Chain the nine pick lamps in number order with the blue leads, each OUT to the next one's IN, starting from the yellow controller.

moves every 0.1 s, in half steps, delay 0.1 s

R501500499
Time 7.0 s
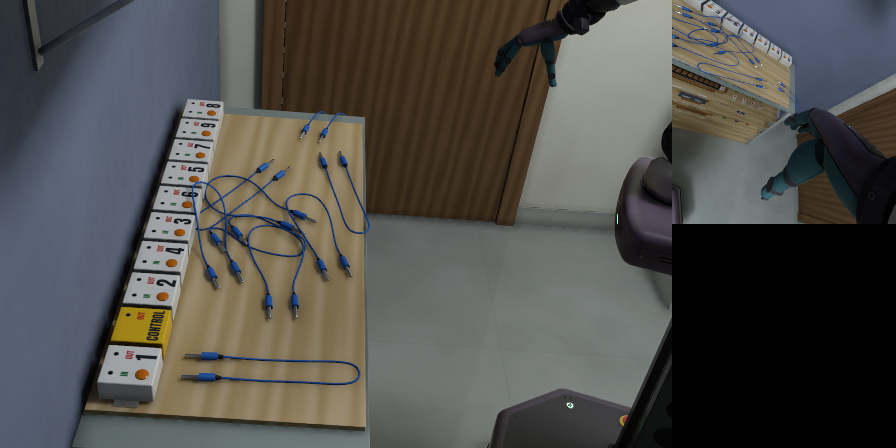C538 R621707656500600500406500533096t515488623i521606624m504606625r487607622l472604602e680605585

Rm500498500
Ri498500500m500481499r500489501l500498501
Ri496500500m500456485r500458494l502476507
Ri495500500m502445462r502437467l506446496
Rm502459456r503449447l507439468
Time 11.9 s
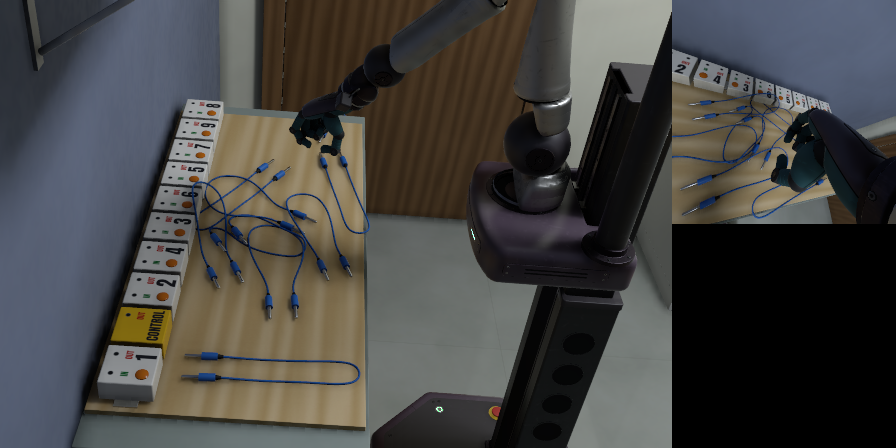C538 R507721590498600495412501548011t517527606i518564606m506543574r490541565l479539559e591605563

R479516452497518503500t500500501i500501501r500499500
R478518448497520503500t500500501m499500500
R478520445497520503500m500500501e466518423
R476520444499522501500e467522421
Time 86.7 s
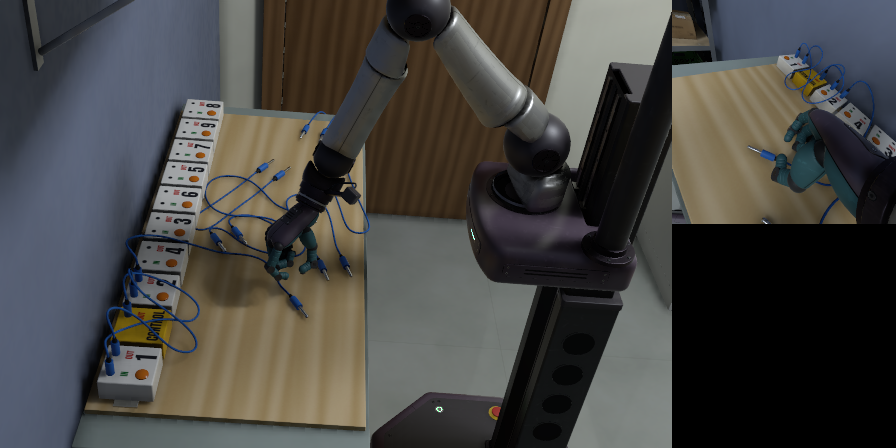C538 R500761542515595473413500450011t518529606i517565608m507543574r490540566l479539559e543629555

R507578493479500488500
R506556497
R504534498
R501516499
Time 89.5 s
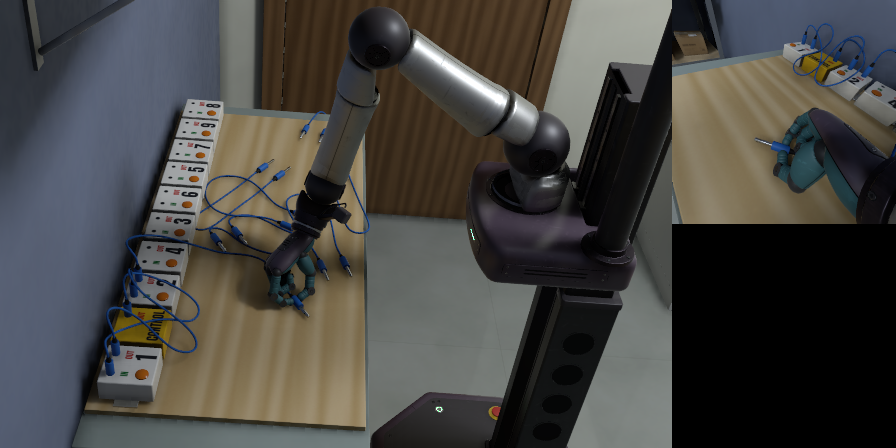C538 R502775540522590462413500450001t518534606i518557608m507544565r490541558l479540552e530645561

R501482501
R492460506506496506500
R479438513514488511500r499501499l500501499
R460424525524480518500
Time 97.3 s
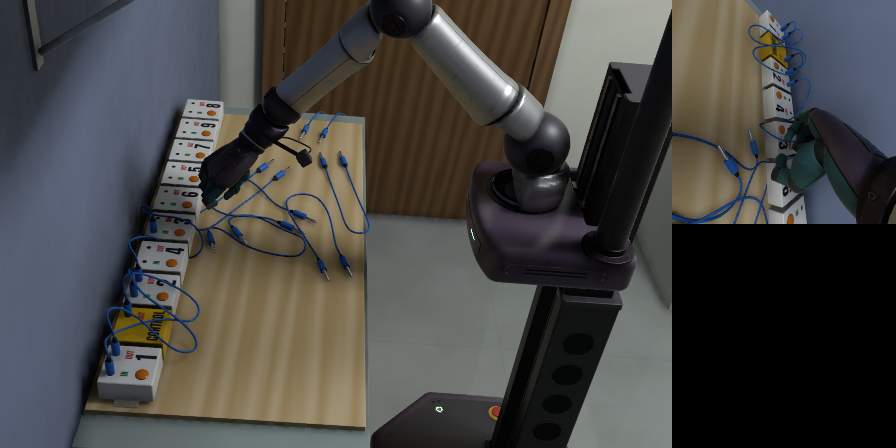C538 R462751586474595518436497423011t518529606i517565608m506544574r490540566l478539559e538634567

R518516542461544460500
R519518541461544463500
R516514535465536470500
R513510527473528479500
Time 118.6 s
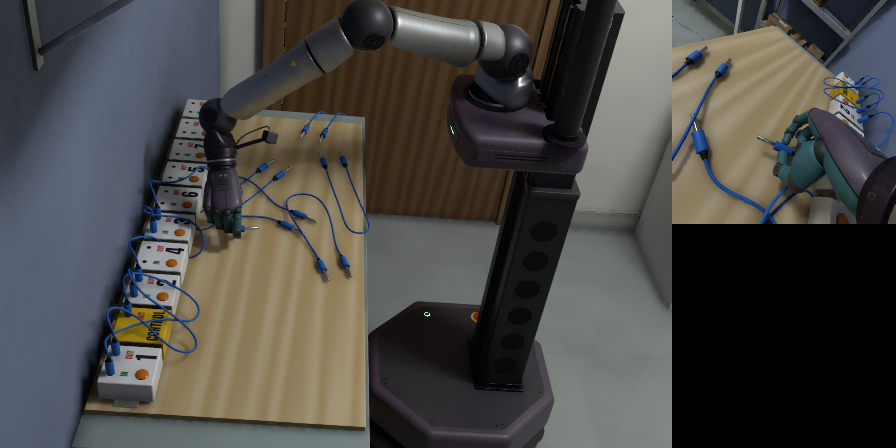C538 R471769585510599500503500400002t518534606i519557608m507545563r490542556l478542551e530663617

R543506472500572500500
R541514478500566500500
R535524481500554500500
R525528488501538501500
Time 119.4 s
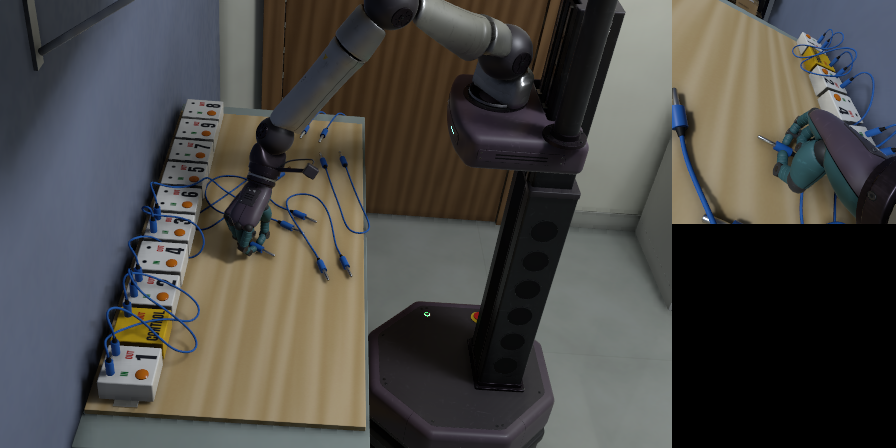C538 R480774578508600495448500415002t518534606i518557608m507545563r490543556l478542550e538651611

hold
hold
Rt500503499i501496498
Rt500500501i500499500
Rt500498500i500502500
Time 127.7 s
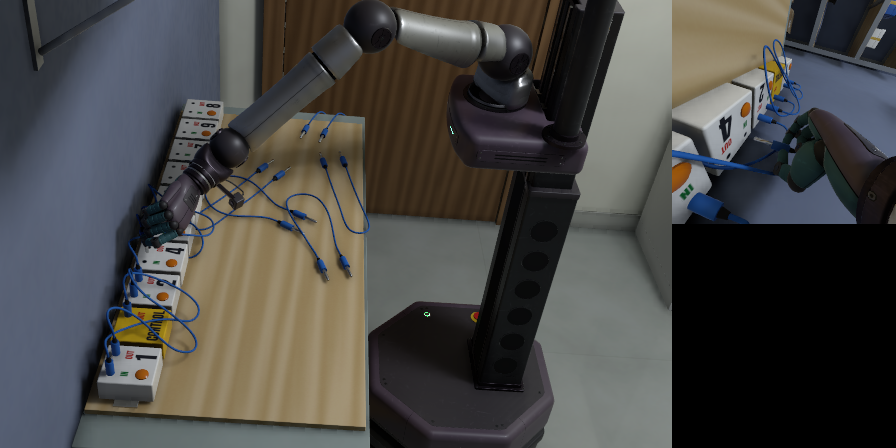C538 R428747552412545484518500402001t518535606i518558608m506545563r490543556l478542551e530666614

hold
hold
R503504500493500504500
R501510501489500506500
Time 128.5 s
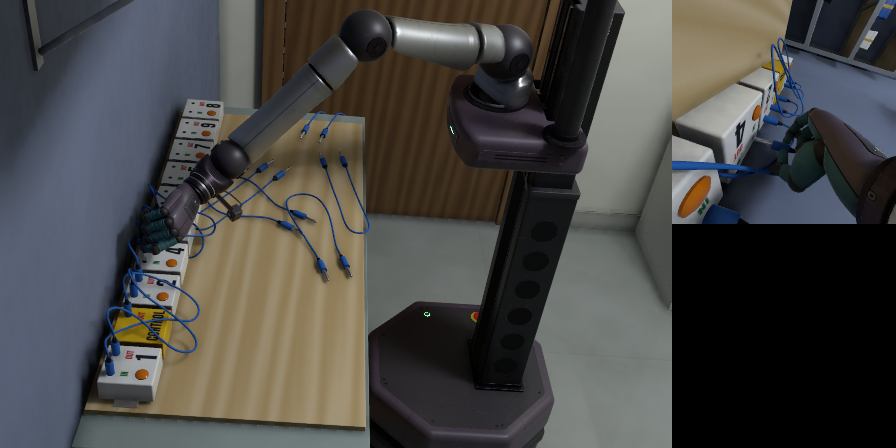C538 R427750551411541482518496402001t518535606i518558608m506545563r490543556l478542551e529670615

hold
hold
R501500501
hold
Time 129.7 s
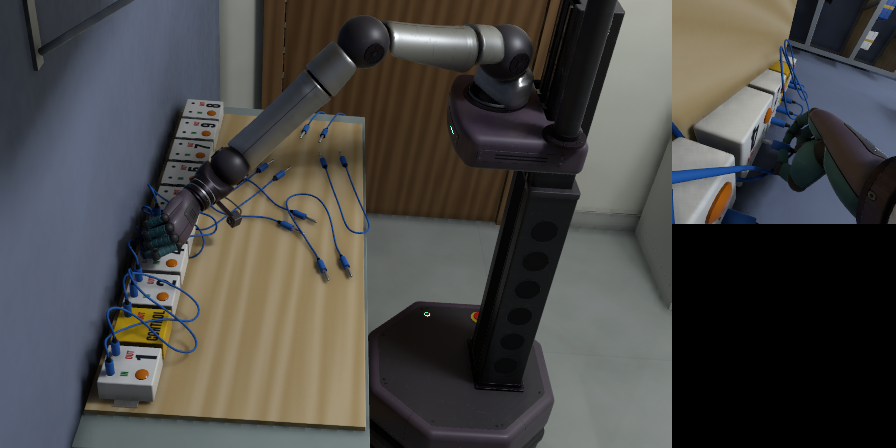C538 R427754552410540481518495402000t518536606i518558608m506545564r490542557l478541552e528673615

R503528500
R504530501
R503534500
R503536500
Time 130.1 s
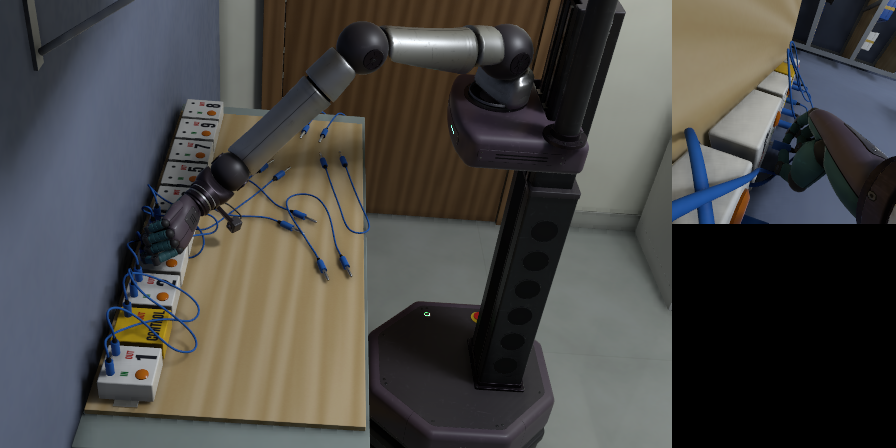C538 R427757551410540481518495402000t517536606i518558608m506545563r490543556l478541551e528676614

hold
R503524500
hold
hold
R503514500t505523484i505478484l500500501
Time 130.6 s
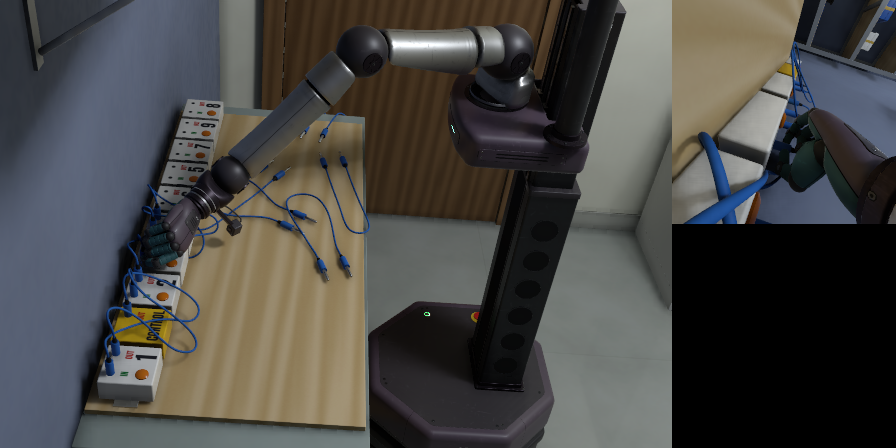C538 R427759552410540481518494402000t516536606i518559608m506545563r490543556l478541551e527678614

R503506500t503512492i503488492m500499504r500498503l501498502
R503504500t502498500i500501498m500500506r500498507l501499504
Rt501493501i498507500m500498508r500498508l501499505
Rt501492502i495508500m500499507l500499504
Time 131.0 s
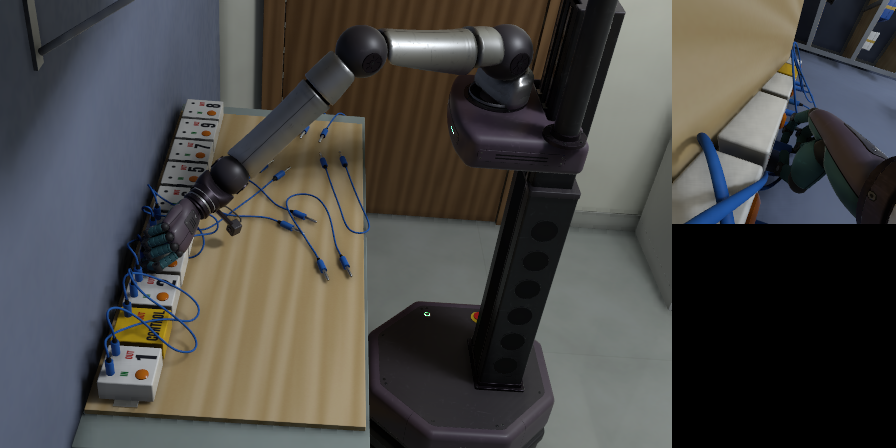C538 R427759551410540481518495402001t516535605i522559608m506544567r490541559l478540553e527678614

R504498501t501492502i497506501m500500505r500499503l500500502
R514492505t501495500i499502500r500500502l500500502
R527486509501502499500t501497500i500499500r500500501
R553472512501508493500
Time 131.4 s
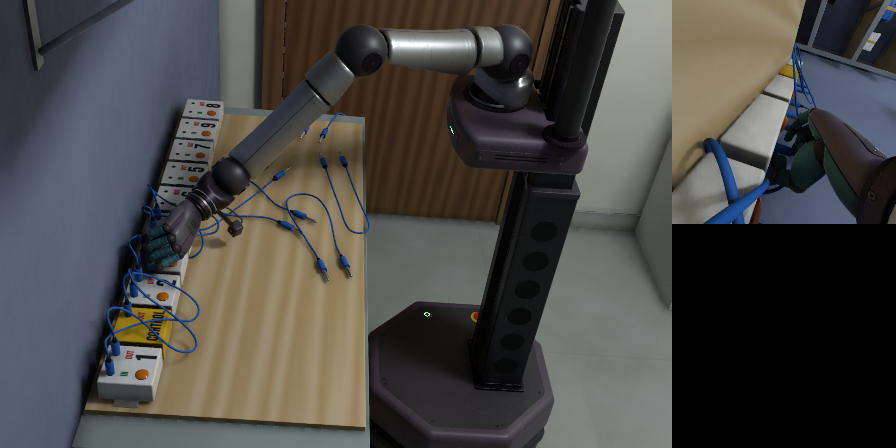C538 R428759551411541481518495402013t517526607i517566608m506544574r490540566l478540558e528677614

R577460513503518486500t501500500l501500501
R592450511502530474500t500502500
R595450511503540465500t500503500
R591456509500546456500l500499501
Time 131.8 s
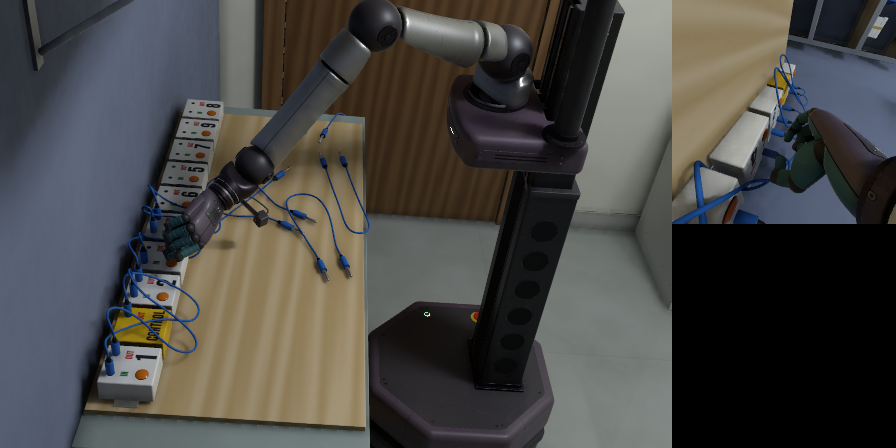C538 R440753553413549492506495400013t518527607i517565608m506544574r490540566l479540559e533663612

R587466511499550452500
R587474514495552451500
R587482514491554452500
R589488516488554455500
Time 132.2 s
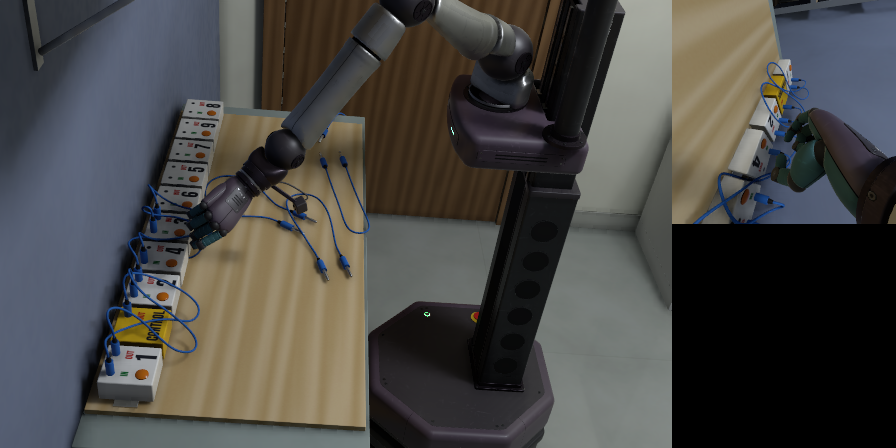C538 R455749556430570513477496403011t518529607i517565608m506544574r490540566l479539560e545647606

R590494519485554455500
R590498522481552457500
R590502525476552458500
R591504526474554461500
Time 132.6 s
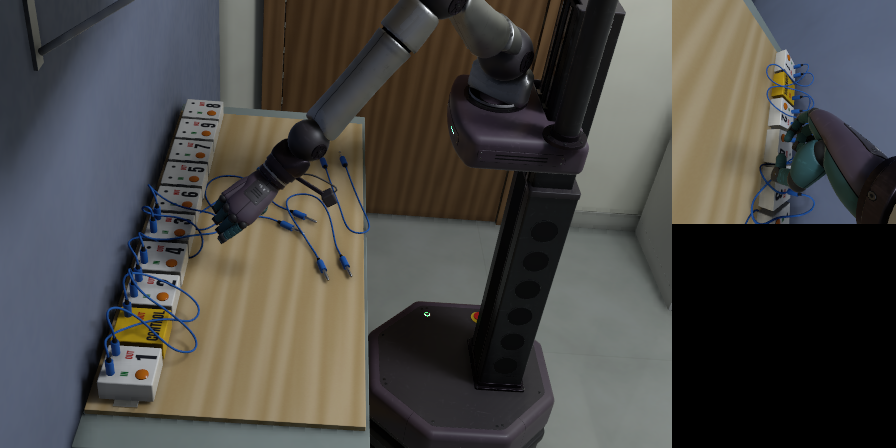C538 R468749559453585523451497413011t518529607i517565608m506544574r490540566l479539560e558639600

R593506528472554462500
R593508528470554465500
R594510529465552467500
R594514532463552470500
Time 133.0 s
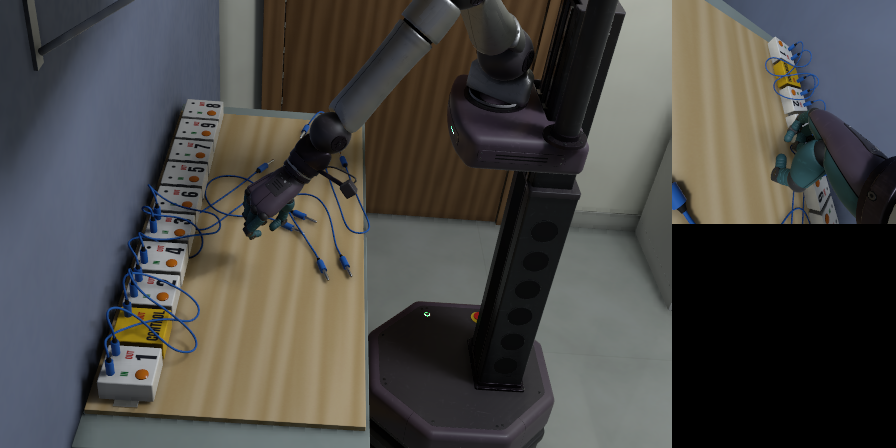C538 R485750563480596518426498432011t518529607i517565608m506544574r490540566l479539560e566633598

R595514533461552474500
R595514533461552477500
R594514532460550481500
R578512528466542484500
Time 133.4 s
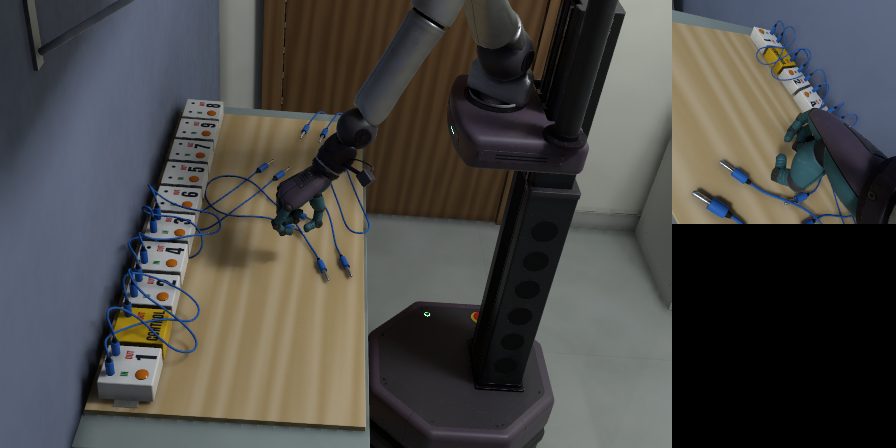C538 R503753568500600496408499462011t518529607i517565608m506544574r490540566l479539560e568627605

R560508521474532489500
R537502513484518493500
hold
hold
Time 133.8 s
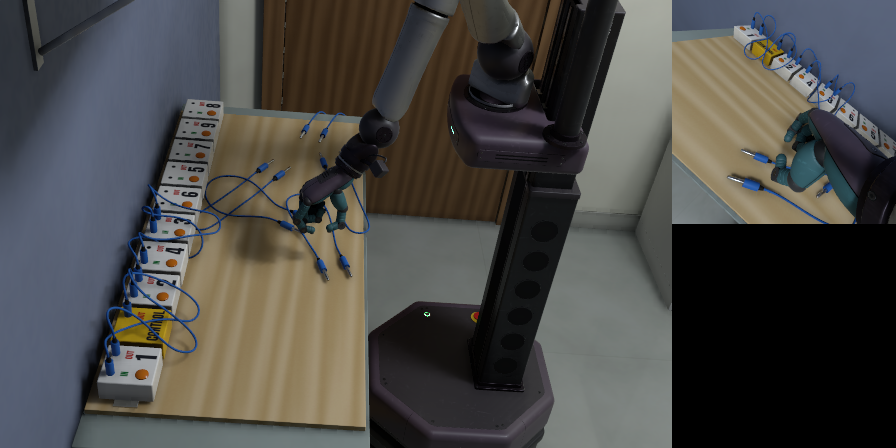C538 R513755570504598482402500478011t518529607i517565608m506544574r490540566l479539560e565624612

hold
hold
R501512499492500500500
R500526497483498498500
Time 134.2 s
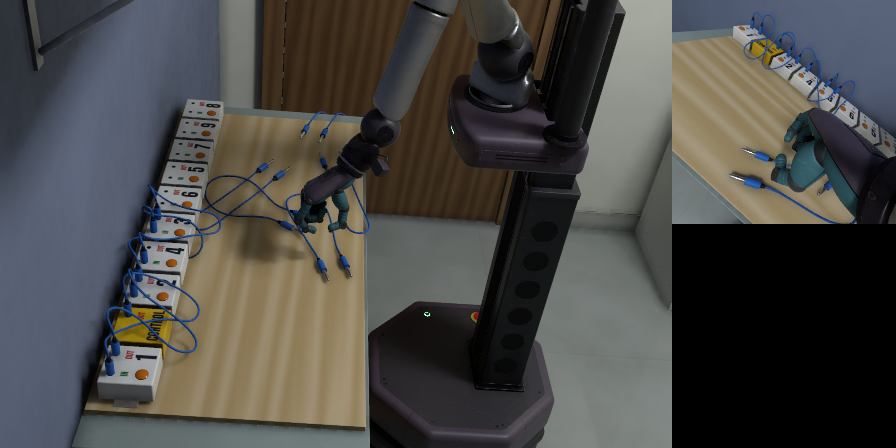C538 R513755570504598481402500479011t518529607i517565608m506544574r490540566l479539560e564624613

R498550493470494494500
R498566490462492491500
R500574489463494492500
R501570490472496495500
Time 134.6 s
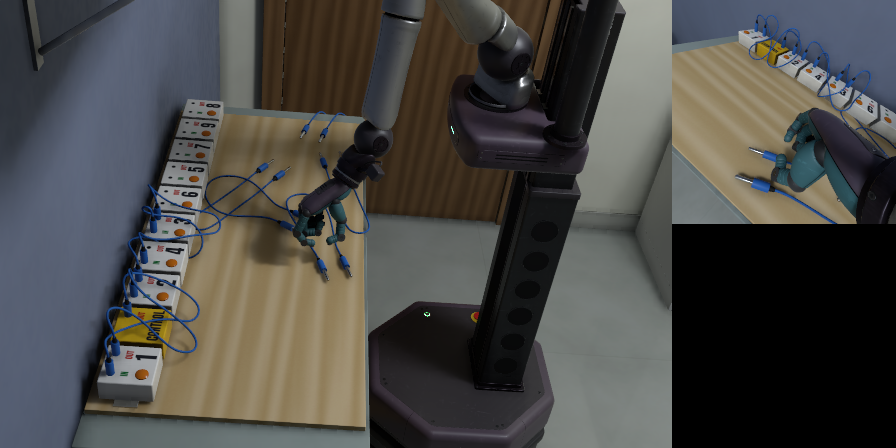C538 R513764568509594467403500476011t518529607i517565608m506544574r490540566l479539560e548632622

R503556491483498498500
R504540496
R501522499
R499512501
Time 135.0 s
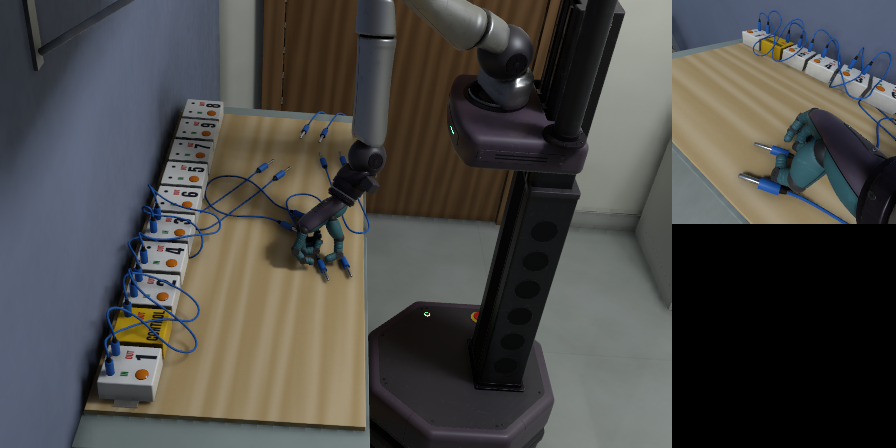C538 R513772567511590458403500475011t518529607i517565608m506544574r490540566l479539560e535645629

R497508503
R497508503
R499506501
hold
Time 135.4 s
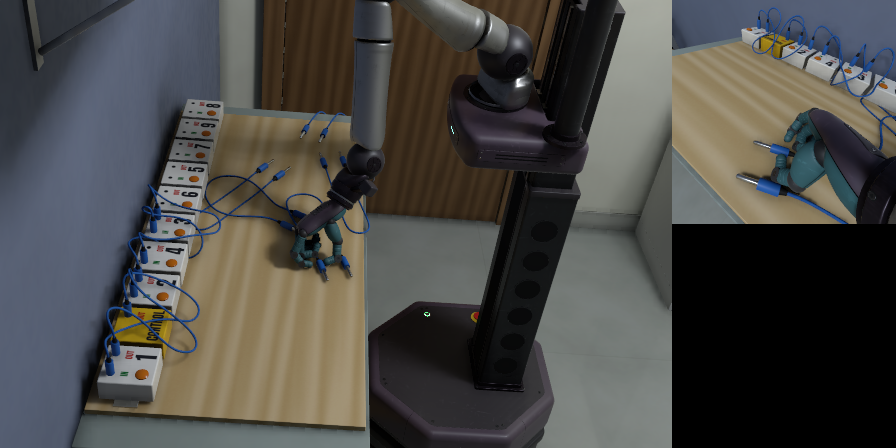C538 R512775567511590457403500475011t518529607i517565608m506544574r490540566l479539560e533647629

hold
Rt499500499
hold
hold
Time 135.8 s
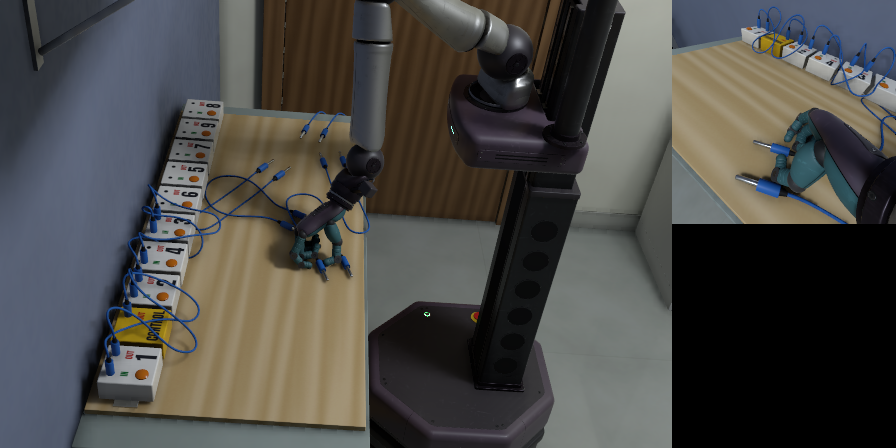C538 R512775566511590458403500475011t518528606i517565608m506544574r490540566l479539560e533648629

hold
hold
Rt501504500i501495500
hold
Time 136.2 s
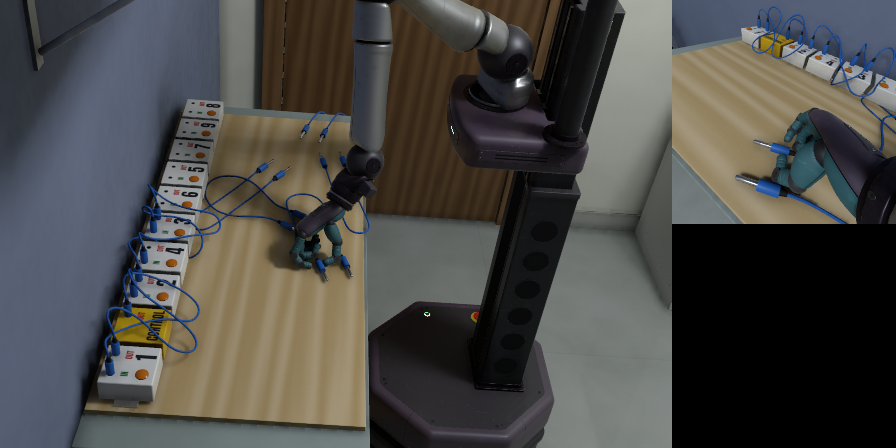C538 R512775566511590458403500475011t517529606i517565608m506544574r490540566l479539560e533648629

Rt500504500i500495500
Rt500503500i500495500
Ri501495500
Rt500499500i500499499
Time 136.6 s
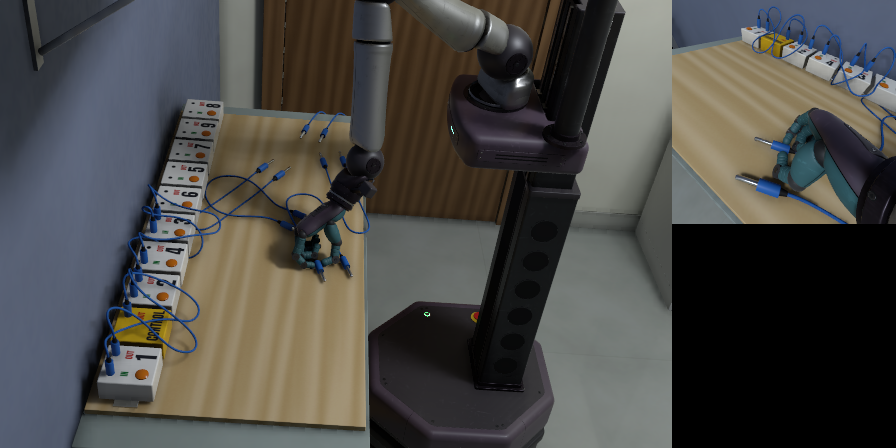C538 R512775566511590458403500475003t518533606i518559608m506544574r490540566l479539560e533648629

Rt500500499i500498498m500500499r500500499l500500499
Rt501504497i501496497m500500497r500500497l501500498
Rt501506497i501495497l501500497
Rm500500497r500500497
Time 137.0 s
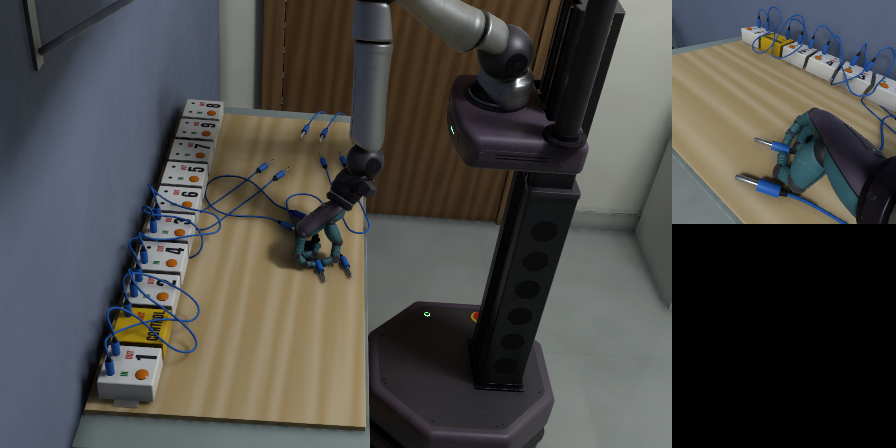C538 R512775566511590458403500475002t518533605i519558607m506544572r490540564l479539558e533648629

Rt500506498i501493498m500500497r500500497l501500497
Rm500500497r500500497
Rm500500497r500500497l500501498
Rm500500497r500500497l500500498
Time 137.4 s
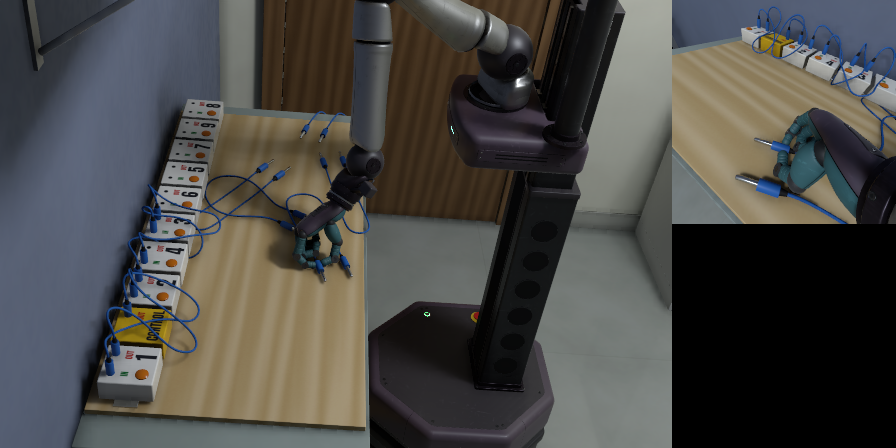C538 R512775566511590458403500475002t518534606i519557608m506544569r490540561l480539555e533648629

hold
Rm500500497r500501497l500501498
hold
hold
R501492501m500501498r499501499l500501499
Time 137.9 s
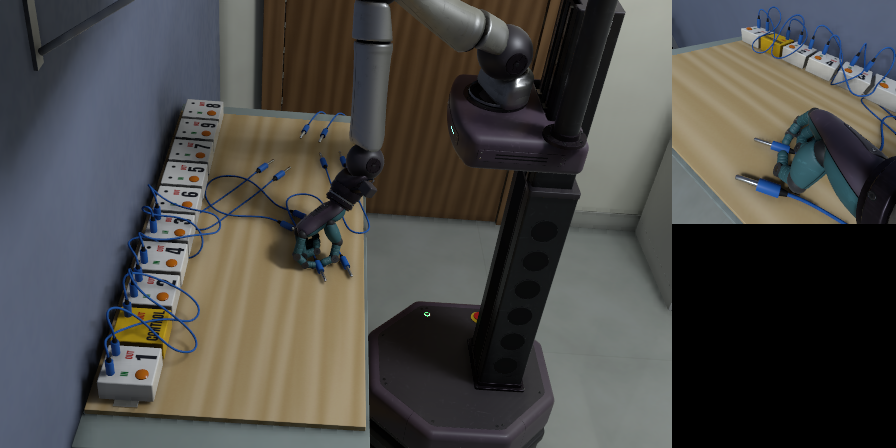C538 R512775566511590458403500475002t518534606i519557608m507544565r490541557l479540552e533648629

R499480501500498500500
R490458502506492503500
R475434501516484504500r500502499l500501499
R455422498527472509500
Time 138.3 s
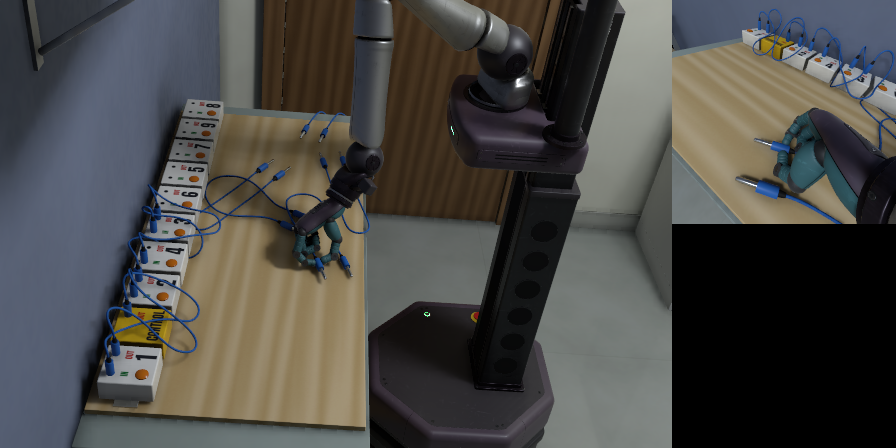C538 R512773566511590458403500474002t518534606i519557608m507545563r490542556l478541551e534645630

R436422494537462516500
R422428495543454522500
R416436495546450524500
R416442495544450529500
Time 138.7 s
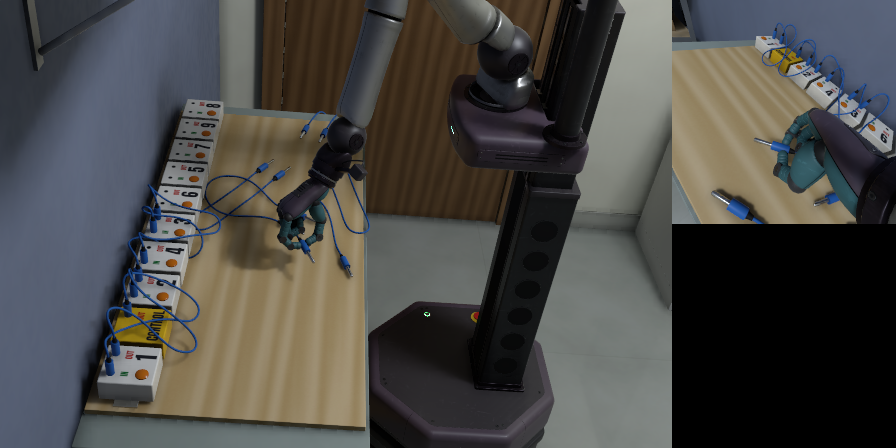C538 R502761566510597478411499455002t518534606i519557608m507545563r490543556l478542550e545634626

R416448495543450533500
R418450496540450536500
R418454496538450539500
R418456499535448542500
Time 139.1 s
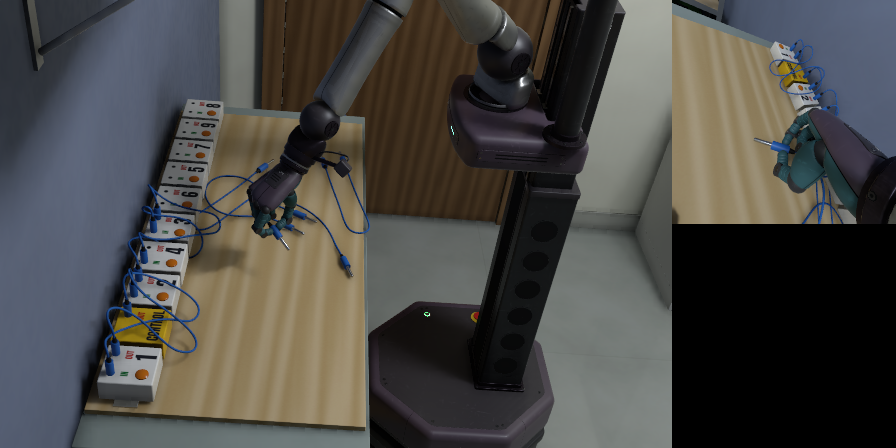C538 R487752566495600504428499431002t518534606i519557608m507545563r490543556l478542550e550631621

R421458499532448545500
R419458500528448546500
R419460500525448549500
R417464500521450550500
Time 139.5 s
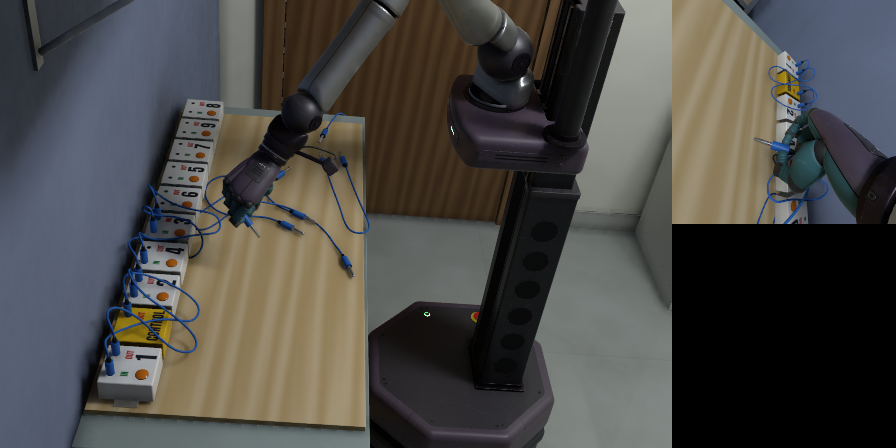C538 R472745566468593517452500412002t518534606i519557608m507545563r490543556l478542550e549632620

R415466502517450552500
R412468502511448552500
R407470502507448554500
R400478498504448554500
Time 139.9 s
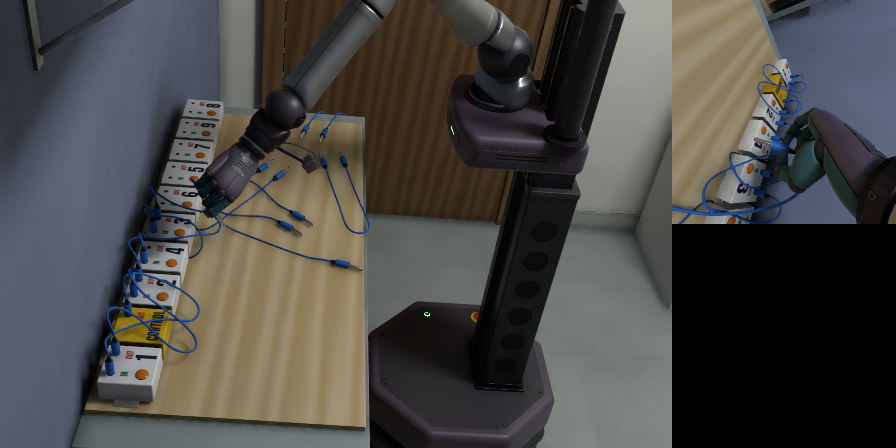C538 R456739566438577513480500402002t518534606i519557608m507545563r490543556l478542550e544636624

R391488492500450552500
R389508491497454550500
R401532494495462540500
R428546494495474528500
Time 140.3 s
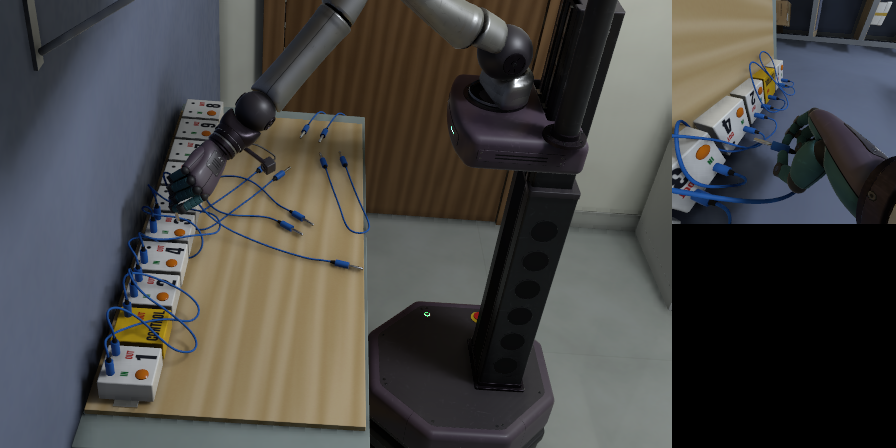C538 R437736563417555492509500400002t518534606i519557608m507545563r490543556l478542550e530649637

R462546497496484516500
R484534499
hold
Rt500507497i501492496
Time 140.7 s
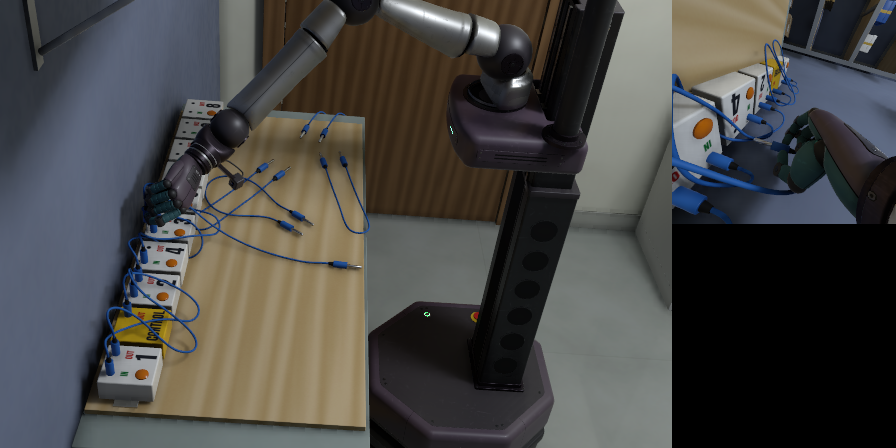C538 R428743562412544481521500402002t518534606i519557608m507545563r490543556l478542550e524663639

hold
hold
R502510507494500500500
R502522507489500497500
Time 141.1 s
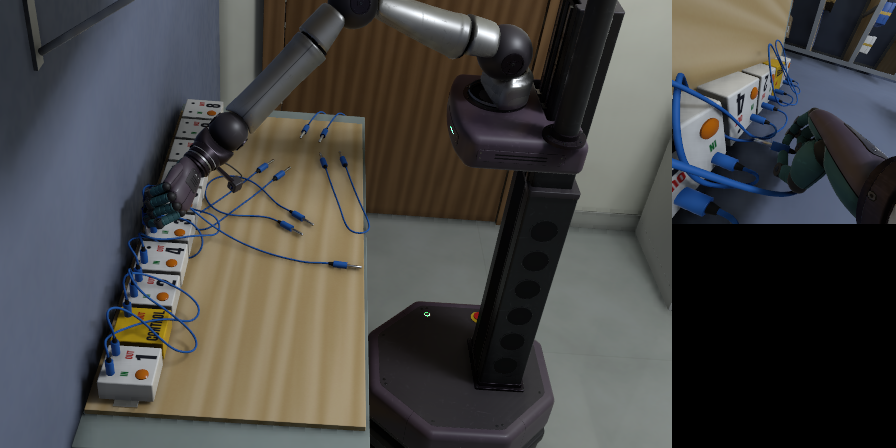C538 R427744562412544481521500402002t517534606i518557608m507545563r490543556l478542550e523664639

R513528498
R526524481
R540514467
R544508462
